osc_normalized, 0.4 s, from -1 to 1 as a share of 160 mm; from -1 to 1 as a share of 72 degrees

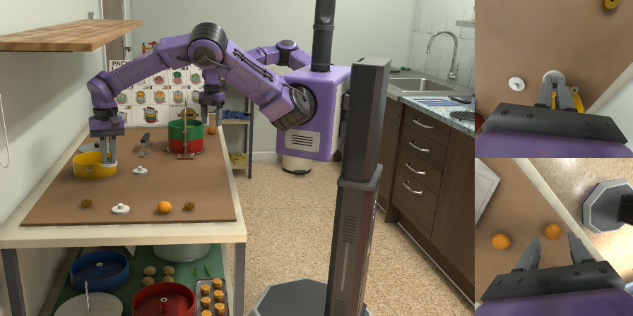R 519 -160 64, 1 1 -100, -100 1 0, 54. L 548 436 87, 0 0 -100, 73 69 0, 13. Base. Camera -305 1433 536, 38 -86 -33, -91 -41 2

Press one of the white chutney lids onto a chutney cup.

[0.000, 0.000, 0.000, 0.000, 0.000, 0.000, -0.16, -0.019, -0.652, 0.145, -0.003, 0.002, 0.247, 1.00, 0.000, 0.000, 0.000]
